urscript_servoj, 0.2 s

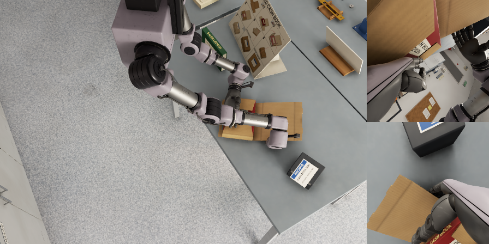R joints 33 -6 46 22 -73 86, 577 -85 68, 4 90 -44, 10 -44 -89, 96, tips 16 -12 123, 26 106 124, 5 106 125, -16 106 121, -40 102 103. L joints 7 -3 56 90 -91 64, 357 -24 123, -1 -76 65, 1 65 76, 39, tips 26 -84 91, 30 -138 103, 5 -137 117, -19 -136 106, -44 -122 85. Torso joints 614. Base. Camera 317 -881 1581, -12 46 -88, 99 17 -5
servoj([0.5672, -0.1133, 0.8048, 0.3796, -1.2726, 1.4993]) # right
rq_move(0) # right
set_thumb([0.016, -0.012, 0.123]) # right
set_index([0.026, 0.106, 0.124]) # right
set_middle([0.005, 0.106, 0.125]) # right
set_ring([-0.016, 0.106, 0.121]) # right
set_little([-0.040, 0.102, 0.103]) # right
servoj([0.1217, -0.0528, 0.9817, 1.5710, -1.5824, 1.1084]) # left
rq_move(151) # left
set_thumb([0.026, -0.084, 0.091]) # left
set_index([0.030, -0.138, 0.103]) # left
set_middle([0.005, -0.137, 0.117]) # left
set_ring([-0.019, -0.136, 0.106]) # left
set_little([-0.044, -0.122, 0.085]) # left
set_torso([0.614])
set_base([0.000, 0.000, 0.0000])

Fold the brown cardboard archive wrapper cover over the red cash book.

servoj([0.5892, -0.0763, 0.8357, 0.5019, -1.3623, 1.4600]) # right
set_thumb([0.015, -0.013, 0.123]) # right
set_middle([0.005, 0.107, 0.125]) # right
set_ring([-0.016, 0.107, 0.122]) # right
set_little([-0.040, 0.101, 0.103]) # right
servoj([0.1219, -0.0499, 0.9785, 1.5672, -1.5815, 1.1045]) # left
rq_move(147) # left
set_thumb([0.026, -0.084, 0.090]) # left
set_index([0.030, -0.141, 0.101]) # left
set_middle([0.005, -0.138, 0.117]) # left
set_ring([-0.019, -0.139, 0.103]) # left
set_little([-0.045, -0.122, 0.085]) # left
set_base([0.000, 0.000, -0.0001])
